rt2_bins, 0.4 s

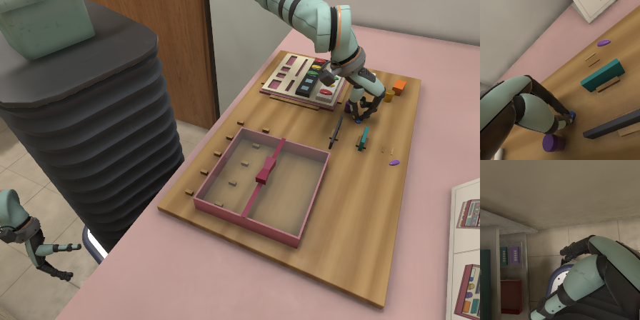R 135 -236 552, 67 57 -47, -5 -60 -80, 81, tips 13 -10 103, 18 89 104, 3 90 105. L 497 369 829, -2 -1 -100, -84 -54 2, 0, tips 13 -34 104, 14 -45 105, 6 -37 60. Base. Camera 661 -176 1255, -47 48 -74, 74 68 -2

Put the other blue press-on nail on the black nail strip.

0 128 128 128 128 128 128 0 128 128 128 128 128 128 128 128 128 125 127 128 128 127 119 255 128 132 129 127 124 130 128 128 128 128 128 128
